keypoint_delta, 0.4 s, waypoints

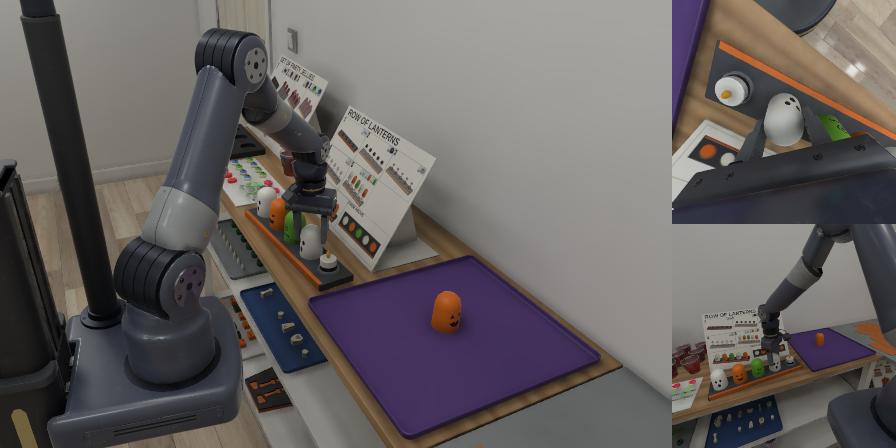R -44 671 1149, 1 100 0, -97 1 25, 51. Base. Camera 738, 1 48 87, 100 -2 0

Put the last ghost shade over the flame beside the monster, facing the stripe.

R499500500513500497490501503 B500500500
